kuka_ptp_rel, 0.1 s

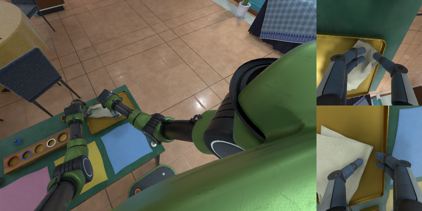R joints -22 27 58 -12 -59 -153, 608 -19 33, -21 0 -98, -98 2 21, 28, tips 0 -23 146, 12 22 147, -12 22 146. L joints -7 27 52 -5 -25 -165, 735 136 36, 23 -11 -97, 97 5 23, 16, tips 0 17 145, 12 -16 146, -12 -16 146. Torso joints 713. Base. Head -32 60. Camera 92 -35 902, 42 -27 -87, -53 -85 0

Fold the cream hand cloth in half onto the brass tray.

R: GRIP(28.6)
L: GRIP(16.8)
